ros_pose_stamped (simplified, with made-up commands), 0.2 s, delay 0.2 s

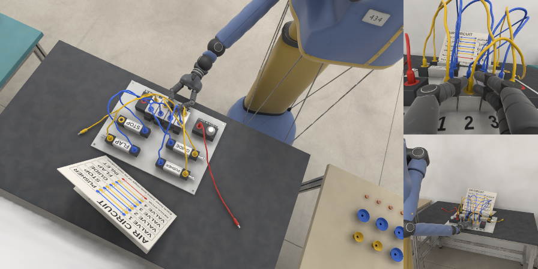R 262 -643 74, 90 -44 -7, -43 -90 4, 10, tips 0 -17 175, 15 16 178, -15 15 177. Base. Camera 803 -603 1251, -33 7 -94, -8 99 10
pose: {position: {x: 0.2624, y: -0.6431, z: 0.0742}, orientation: {x: 0.715, y: -0.149, z: 0.663, w: 0.166}}
gripper: {position: 0.0104}
thumb: {thumb_x: 0.0000, thumb_y: -0.0173, thumb_z: 0.1749}
index: {index_x: 0.0152, index_y: 0.0156, index_z: 0.1780}
middle: {middle_x: -0.0152, middle_y: 0.0154, middle_z: 0.1768}
base: {forward: 0.0000, left: 0.0000, turn_left: 0.000}

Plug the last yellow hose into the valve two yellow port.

pose: {position: {x: 0.2561, y: -0.6403, z: 0.0770}, orientation: {x: 0.714, y: -0.149, z: 0.664, w: 0.167}}
gripper: {position: 0.0224}
thumb: {thumb_x: 0.0000, thumb_y: -0.0224, thumb_z: 0.1763}
index: {index_x: 0.0152, index_y: 0.0207, index_z: 0.1777}
middle: {middle_x: -0.0152, middle_y: 0.0240, middle_z: 0.1780}
base: {forward: 0.0000, left: 0.0000, turn_left: -0.001}
